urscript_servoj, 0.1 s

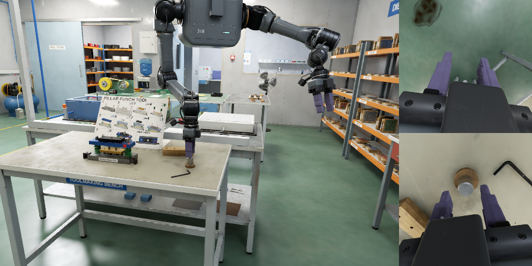R joints -14 -1 -16 93 27 -78 -76, 320 -168 69, 0 0 -100, 90 -44 0, 46. L joints 56 51 -65 92 -75 -35 126, 546 337 301, 29 11 -95, 11 -99 -8, 42. Torso joints 690. Base. Camera 1404 -406 463, -93 24 -26, 24 97 2
servoj([-0.2509, -0.0261, -0.2724, 1.6167, 0.4723, -1.3638, -1.3182]) # right
rq_move(130) # right
servoj([0.9795, 0.8891, -1.1421, 1.6025, -1.3148, -0.6183, 2.1955]) # left
rq_move(142) # left
set_torso([0.690])
set_base([0.000, 0.000, 0.0000])

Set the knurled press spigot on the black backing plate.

servoj([-0.2360, -0.0616, -0.2367, 1.5339, 0.4417, -1.2952, -1.3229]) # right
servoj([0.9796, 0.8893, -1.1419, 1.6028, -1.3150, -0.6174, 2.1955]) # left
set_base([0.000, 0.000, -0.0004])
